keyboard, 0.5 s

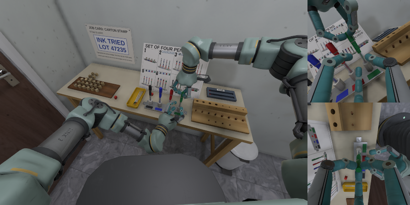R 152 449 453, 0 100 0, -73 0 -68, 10, tips 0 -13 131, 11 6 132, -12 7 131. L 122 510 417, 53 0 85, 85 0 -53, 36, tips 0 26 147, 22 -13 147, -22 -13 146. Base. Camera 594, 0 75 66, 100 0 0

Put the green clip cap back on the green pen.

R> r2 w1 x10
